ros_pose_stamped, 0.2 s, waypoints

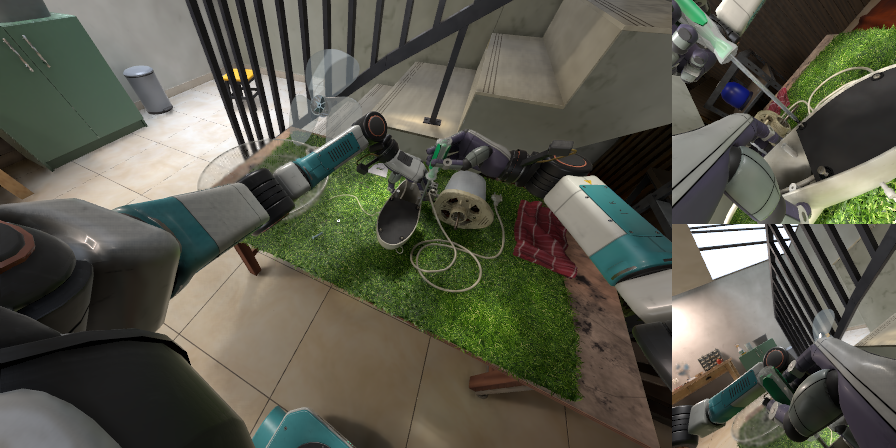R 628 91 270, -65 72 -23, 68 69 25, 9, tips 17 33 121, 22 60 122, 5 55 120, -12 55 118, -27 56 107. L 697 130 94, 20 -15 -97, -14 97 -18, 70, tips 15 -7 122, 21 -96 121, 4 -89 123, -13 -87 119, -28 -88 105. Camera 175 42 543, 53 35 -77, 55 -84 0
right_pose: {position: {x: 0.6276, y: 0.0913, z: 0.2704}, orientation: {x: -0.224, y: -0.752, z: -0.324, w: 0.529}}
right_gripper: {position: 0.0087}
right_thumb: {thumb_x: 0.0173, thumb_y: 0.0334, thumb_z: 0.1209}
right_index: {index_x: 0.0223, index_y: 0.0597, index_z: 0.1223}
right_middle: {middle_x: 0.0048, middle_y: 0.0546, middle_z: 0.1202}
right_ring: {ring_x: -0.0121, ring_y: 0.0552, ring_z: 0.1184}
right_little: {little_x: -0.0275, little_y: 0.0557, little_z: 0.1073}
left_pose: {position: {x: 0.6973, y: 0.1303, z: 0.0937}, orientation: {x: -0.077, y: 0.989, z: -0.083, w: 0.094}}
left_gripper: {position: 0.0704}
left_thumb: {thumb_x: 0.0151, thumb_y: -0.0070, thumb_z: 0.1221}
left_index: {index_x: 0.0212, index_y: -0.0959, index_z: 0.1211}
left_middle: {middle_x: 0.0037, middle_y: -0.0889, middle_z: 0.1231}
left_ring: {ring_x: -0.0128, ring_y: -0.0868, ring_z: 0.1193}
left_little: {little_x: -0.0276, little_y: -0.0880, little_z: 0.1046}

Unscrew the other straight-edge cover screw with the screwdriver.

right_pose: {position: {x: 0.6256, y: 0.0904, z: 0.2674}, orientation: {x: -0.191, y: -0.768, z: -0.286, w: 0.540}}
right_gripper: {position: 0.0002}
right_thumb: {thumb_x: 0.0161, thumb_y: 0.0624, thumb_z: 0.1069}
right_index: {index_x: 0.0209, index_y: 0.0468, index_z: 0.1182}
right_middle: {middle_x: 0.0049, middle_y: 0.0479, middle_z: 0.1168}
right_ring: {ring_x: -0.0121, ring_y: 0.0525, ring_z: 0.1175}
right_little: {little_x: -0.0274, little_y: 0.0556, little_z: 0.1076}
left_pose: {position: {x: 0.6974, y: 0.1304, z: 0.0929}, orientation: {x: -0.076, y: 0.989, z: -0.085, w: 0.094}}
left_gripper: {position: 0.0557}
left_thumb: {thumb_x: 0.0167, thumb_y: -0.0209, thumb_z: 0.1212}
left_index: {index_x: 0.0214, index_y: -0.0908, index_z: 0.1221}
left_middle: {middle_x: 0.0038, middle_y: -0.0813, middle_z: 0.1229}
left_ring: {ring_x: -0.0120, ring_y: -0.0856, ring_z: 0.1194}
left_little: {little_x: -0.0276, little_y: -0.0881, little_z: 0.1049}
